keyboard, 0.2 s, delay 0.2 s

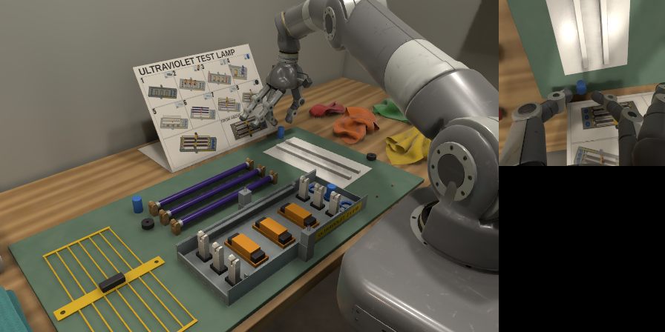R 108 484 1136, -4 100 -3, -84 -5 -54, 34, tips 0 -29 175, 30 125 157, 0 27 178, -30 125 157. Base. Camera 565, 1 50 86, 100 -1 0

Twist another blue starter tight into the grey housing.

> f7 x8 thumb 0 1 0
